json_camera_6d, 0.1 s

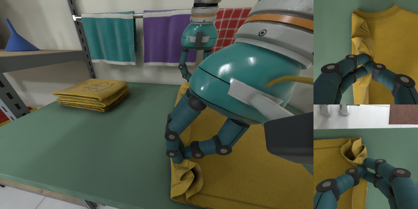R 40 71 167, -36 78 52, -92 -38 -7, 0, tips 0 -7 145, 12 4 147, -12 1 146. L 118 -98 365, 4 72 69, 95 18 -24, 0, tips 0 7 145, 12 -4 147, -12 -4 146. Base. Head 10 30. Camera 1065, 0 -87 -50
{"right": {"position": [0.040, 0.071, 0.167], "rotation": [-0.145, 0.505, -0.851, -0.923, -0.378, -0.067], "gripper": 0.000, "thumb": [0.000, -0.007, 0.145], "index": [0.012, 0.004, 0.147], "middle": [-0.012, 0.001, 0.146]}, "left": {"position": [0.118, -0.098, 0.365], "rotation": [0.296, -0.671, 0.680, 0.954, 0.176, -0.241], "gripper": 0.000, "thumb": [0.000, 0.007, 0.145], "index": [0.012, -0.004, 0.147], "middle": [-0.012, -0.004, 0.146]}, "base": [0.000, 0.000, 0.000], "head": [0.176, 0.524]}

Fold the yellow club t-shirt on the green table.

{"right": {"position": [0.042, 0.071, 0.167], "rotation": [-0.147, 0.503, -0.852, -0.923, -0.380, -0.066], "gripper": 0.000, "thumb": [0.000, 0.015, 0.133], "index": [0.012, -0.014, 0.137], "middle": [-0.012, -0.013, 0.138]}, "left": {"position": [0.119, -0.097, 0.365], "rotation": [0.296, -0.670, 0.680, 0.954, 0.177, -0.241], "gripper": 0.000, "thumb": [0.000, -0.015, 0.133], "index": [0.012, 0.014, 0.137], "middle": [-0.012, 0.013, 0.138]}, "base": [0.000, 0.000, 0.000], "head": [0.175, 0.524]}
